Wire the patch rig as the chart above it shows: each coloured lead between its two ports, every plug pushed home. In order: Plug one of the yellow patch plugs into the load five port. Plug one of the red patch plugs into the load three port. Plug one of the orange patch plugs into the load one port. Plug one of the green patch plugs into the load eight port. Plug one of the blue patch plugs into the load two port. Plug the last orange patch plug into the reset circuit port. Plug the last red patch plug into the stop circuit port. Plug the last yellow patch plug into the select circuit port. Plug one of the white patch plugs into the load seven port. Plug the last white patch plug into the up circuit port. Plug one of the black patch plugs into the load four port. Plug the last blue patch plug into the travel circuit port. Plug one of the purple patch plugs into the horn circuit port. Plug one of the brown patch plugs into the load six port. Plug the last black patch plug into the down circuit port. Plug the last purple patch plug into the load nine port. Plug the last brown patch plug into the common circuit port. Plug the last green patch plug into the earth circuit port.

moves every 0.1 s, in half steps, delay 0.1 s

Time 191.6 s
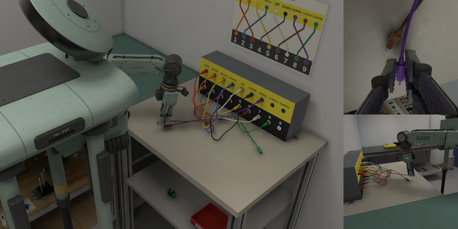C535 R500736574487599495532500405012e418680573

hold
hold
R505496472500490500500
R512494445500478500500
R520492420499464502500e518478504
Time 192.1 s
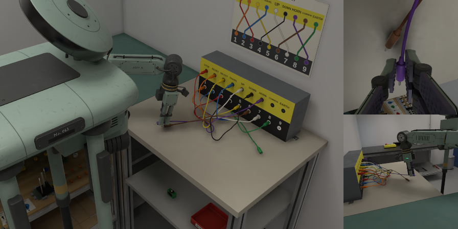C535 R501735573487599494535499406012e418680573

R528490410499454502500e527472507
R536490409499446502500e539468509
R546490412497442501500e547468511
R559492418496438501500e559466511
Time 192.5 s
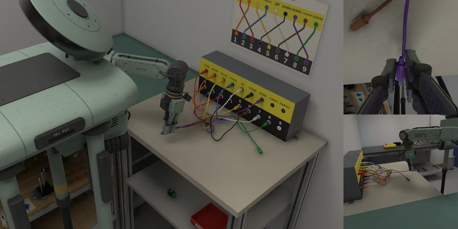C535 R507733553488599491566501425012e427672575

R571492426496434501500e570462511
R580494438496430501500e575468510
R585492446498428499500e579496516
R591492454498426499500
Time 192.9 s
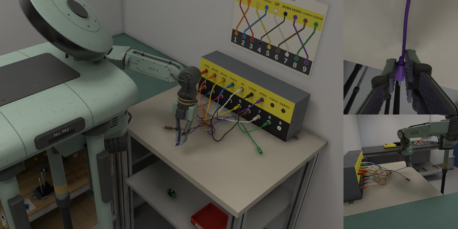C535 R522732538493599484593501464012e443667577

R595494462496426499500e578506511
R600494472496426499500e580506507
R604494479498426499500
R604492490499428497500e577498496
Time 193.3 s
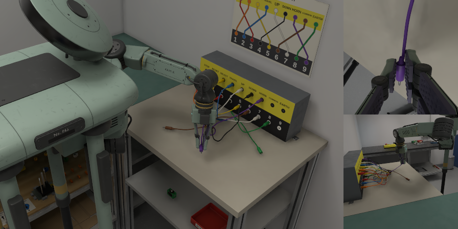C535 R542731530502598481599501516012e460666578

R603492500499432497500e570510498
R602496510499434497500e568502493
R601496519499438497500e564488485
R598494528501444496500e561504488
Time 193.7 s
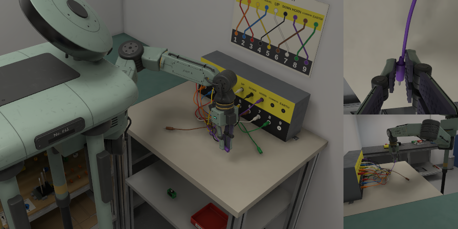C535 R560729530510598483583502556012e472667577

R593496537501452496500e559522492
R579500536501462498500
R559500532501472498500
R532498519
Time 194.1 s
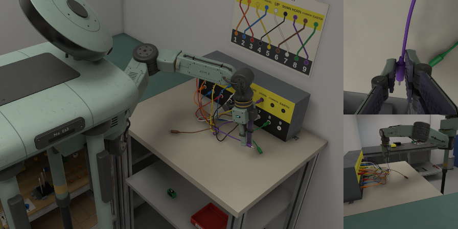C535 R579729536515598487559502581012e485669575

R512498508501496498500
hold
hold
hold
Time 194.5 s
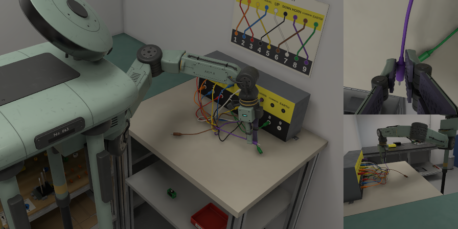C535 R583728539517598488553501585012e487669574

hold
R523502512500470500500
R547502524500438500500e530478480
R558502530502416501500e541486478
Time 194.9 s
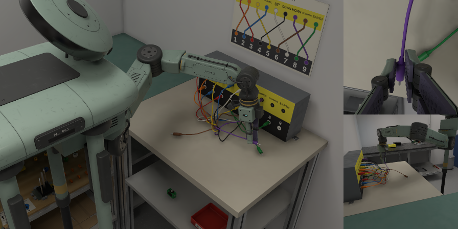C535 R585729539518598490547501588012e488669574

R556502529502406501500e545498479
R553504530500396500500e551494473
R552506534502398501500e551486466
R552508540503404499500e556490464
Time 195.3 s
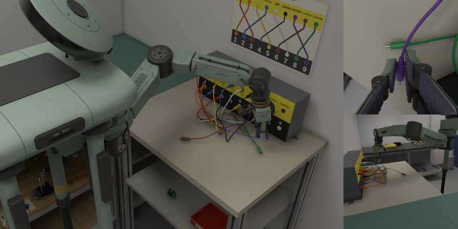C535 R598730547519598504473501596012e501666566

R548510547503418499500e553500467
R540512551501448498500e539510477
R531512546
R516508528
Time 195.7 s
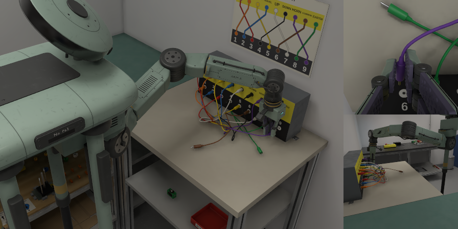C535 R607732556514598513431500573012e509668561

hold
hold
hold
hold
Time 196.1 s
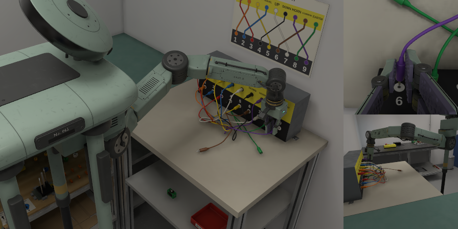C535 R608732558515598513432501573012e510669561

hold
hold
hold
hold
hold
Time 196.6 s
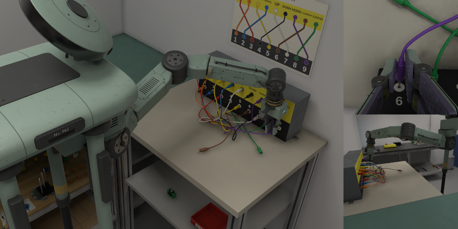C535 R608732558515598513432501573012e509669561

hold
hold
hold
R506502502502494501500
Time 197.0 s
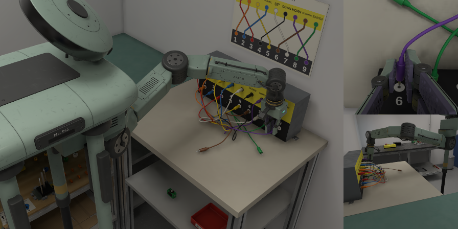C535 R608732558515598513432501573012e509669561

R511504506502492501500
R511506506502494501500
R508506507
R506502506
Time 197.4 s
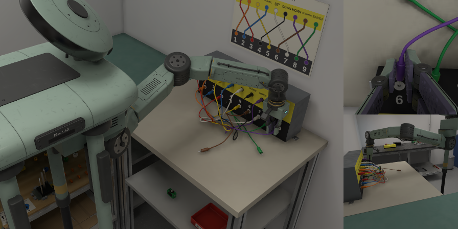C535 R610733559514598515429499570012e512669560

R506500506
R506500506
R506500506
hold
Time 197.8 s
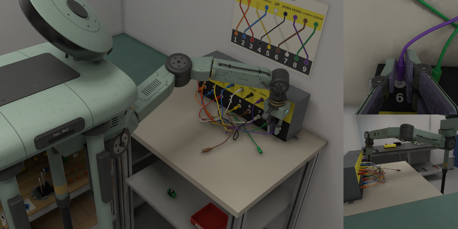C535 R611733560514598515429499570012e513670559

hold
hold
R506500506
R511500510
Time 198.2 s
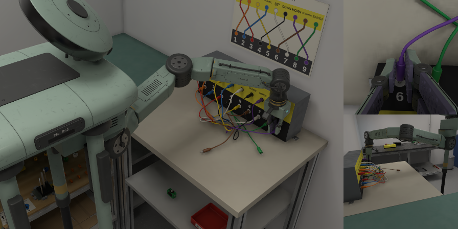C535 R612733561514598515429499570012e513670559

R513500511
R515500513
R513500513
hold
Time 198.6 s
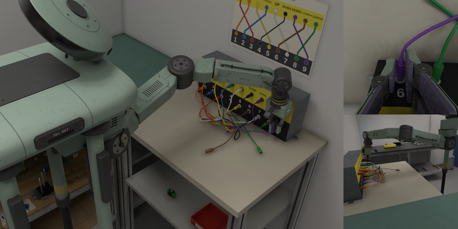C535 R613733562514598515429499570011e515672558

R503500503
R498500499
hold
R498500499
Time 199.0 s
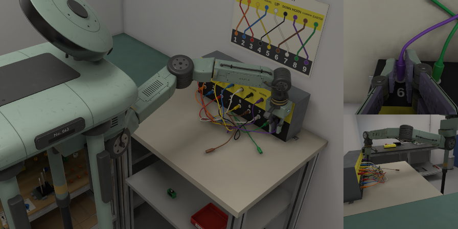C535 R613733562514598515429500570011e514671559

hold
hold
hold
hold
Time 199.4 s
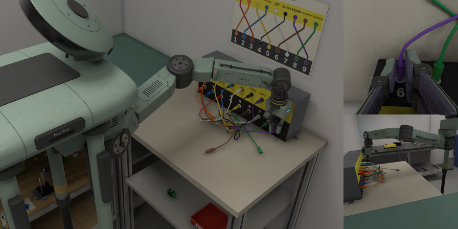C535 R613733562514598515429500570011e514671559

hold
R498500499500498500514
R498500499500498500509
hold
hold
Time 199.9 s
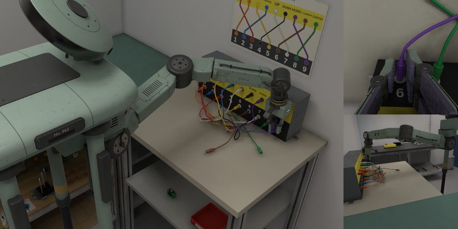C535 R613733562514598515428500570017e514671559

R494486494
R484458486500502500500e485470501
R470430482499524502500e468458508
R459416482499560502500e451476526
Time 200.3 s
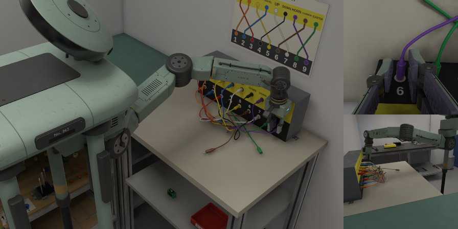C535 R611730560514598515429500570021e512669559

R453422482497586501500e443496538
R448436485497596501500e441502539
R445458482499596502500e447504533
R439478480499598504500e449512532
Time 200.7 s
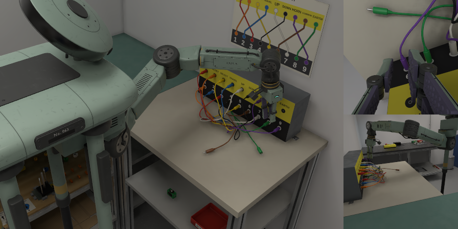C535 R602714557519598506474499597021e501665566

R437496481499598504500e454524531
R437506481499600504500e459528529
R439514480499598502500e468536525
R441518481499598502500e474534521
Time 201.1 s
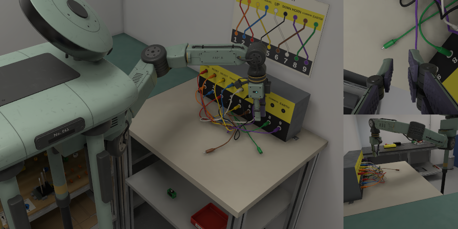C535 R589711553517598493543499590021e491669572

R441522482499600502500e473524517
R441522482499600502500e481522513
R442522483499596502500e484526511
R441524482499598502500e488530511
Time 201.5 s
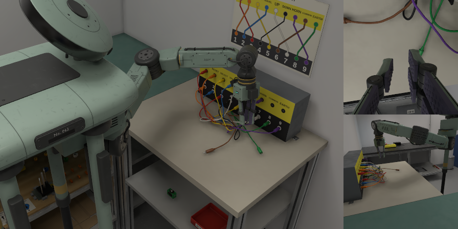C535 R577715549508598484591499541021e485674576

R439524482501598503500e486528510
R437522481501598503500e480510508
R433524480502598501500e469482505
R427528480500598500500e462486506
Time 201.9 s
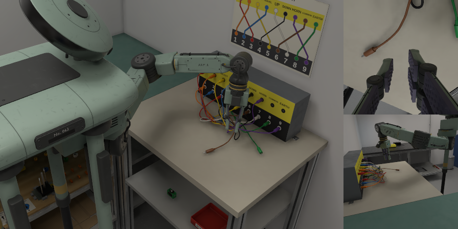C535 R564720545495599484596500472021e481679578

R428532481499588502500e463484505
R436534483499574502500e465490505
R456526487499550502500e475498504
R479514493500524500500e491506503
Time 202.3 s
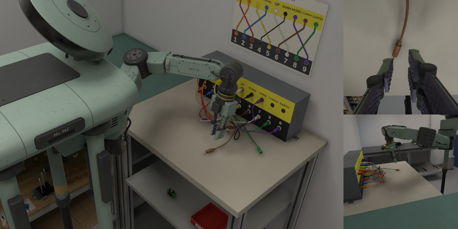C535 R549726541487599491561501421021e474676579

R496504499
hold
hold
R505526504508512484500
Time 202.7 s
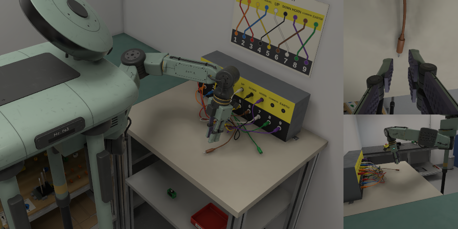C535 R547728541486599492552501415021e472676580

R511552506515522467500
R507562504516522465500e450530511
R506554502513514475500e464524507
R502542501
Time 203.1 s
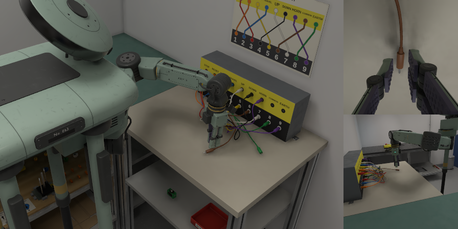C535 R548737541502600500542499409021e466681582

R500528500502502494500
R500516500
R500508500500500500479
R500504500
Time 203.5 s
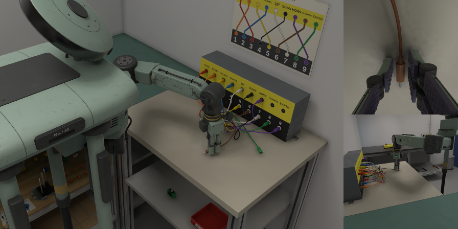C535 R548743542509600503539500408021e464685582

hold
hold
hold
hold
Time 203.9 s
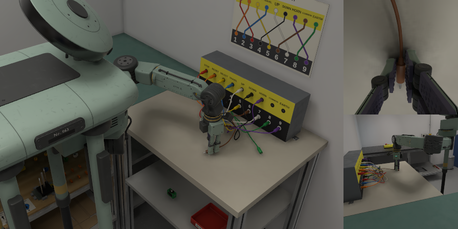C535 R548744542508600503539500408011e464685582

hold
hold
R504472499500490500500
R511444497500476500500
R528438490499448502500e542454489
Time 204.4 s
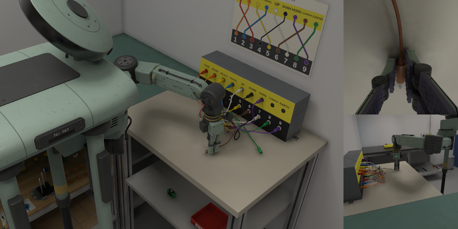C535 R549742542508600504542500409011e464684582

R547448484497422503500e565448481
R559464482497410503500e573452478
R560476484497408503500e571462475
R556480491497406501500e561468476
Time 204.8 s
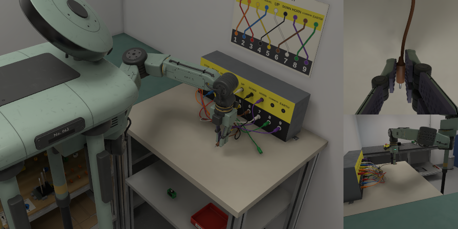C535 R559730538503600505584500446011e479672577

R553476499497404501500e552472477
R549474506496404499500e541472478
R547474511496406499500e535472478
R544472514498408499500e528474480
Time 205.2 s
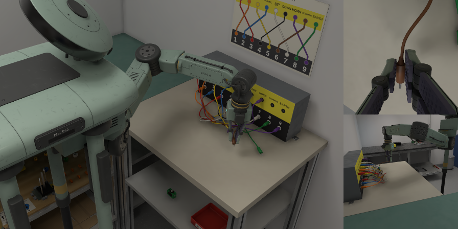C535 R568726538499600504600501504011e487668574

R541470518498406499500e525482483
R539470521499404497500e524504491
R539472523497406497500e521504492
R537472527499404496500e519490487
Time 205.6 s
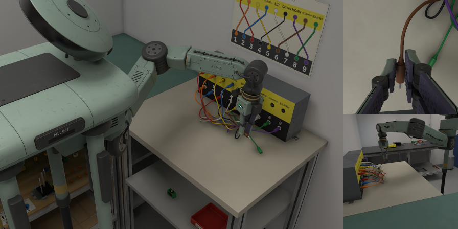C535 R578719542498600500569501572011e494665570

R536472531501406496500e514478484
R535474535499408496500e515486486
R536474539499408496500e518502491
R532476549501404496500
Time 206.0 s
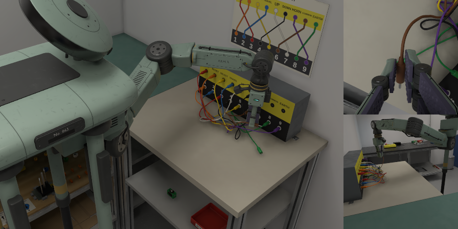C535 R586713549501600499508501600011e498663567

R532480555503406497500
R540486564503406497500
R547496568503414497500e538496475
R546510557503448497500
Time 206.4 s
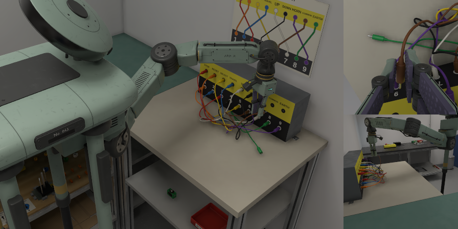C535 R592710559503600501450500587011e502663564

R539514542
R522512522503498499500
R508504509
hold
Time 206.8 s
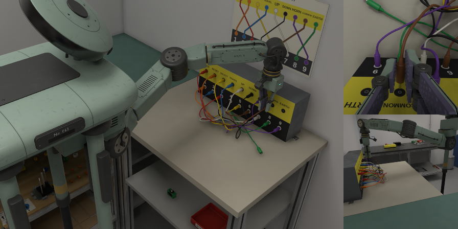C535 R600712568503600503431500573011e509665560

hold
hold
hold
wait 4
R502500501
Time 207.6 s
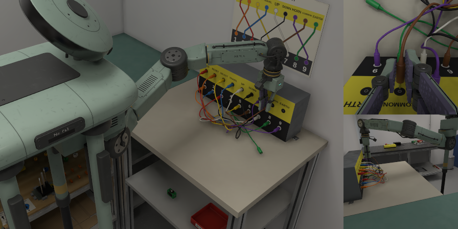C535 R600712568503600503432500573011e509665560

R506500502500498500500
R507502504500496500500
R509504505
R508504507501498498500
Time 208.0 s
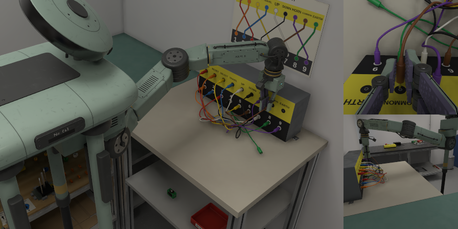C535 R601712569503600503431500572011e510665559

R506502506
R504500506
R507500504
R507500504
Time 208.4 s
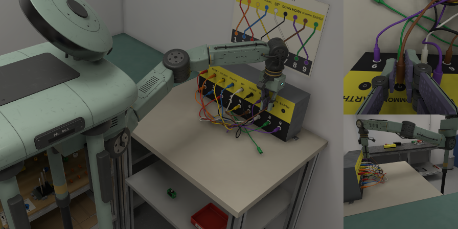C535 R602712570504600503430500572011e511666559

hold
hold
hold
R507500504
R511500510
